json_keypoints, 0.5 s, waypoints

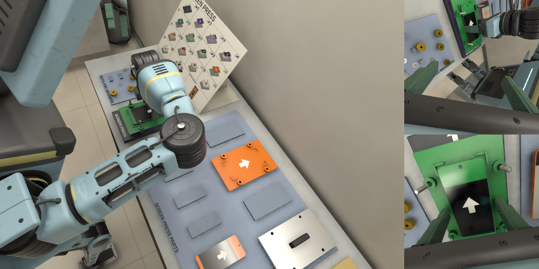R 467 36 896, 0 0 -100, -14 -99 0, 79. L 485 263 1069, -30 -69 -66, -50 -48 72, 110. Base. Camera 219 -501 1631, 39 39 -83, 81 -58 10
{"right": {"points": [467.2, 34.9, 1016.2, 473.8, 84.5, 896.5, 459.8, -13.5, 896.0]}, "left": {"points": [521.2, 345.4, 1148.8, 452.8, 231.9, 1116.2, 518.0, 293.9, 1022.5]}, "base": [0.0, 0.0, 0.000]}

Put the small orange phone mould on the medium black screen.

{"right": {"points": [468.4, -4.6, 1050.3, 479.7, 42.7, 930.6, 456.8, -50.5, 930.1]}, "left": {"points": [521.1, 345.3, 1148.9, 452.7, 231.8, 1116.3, 518.0, 293.9, 1022.5]}, "base": [-0.2, 0.1, 0.000]}
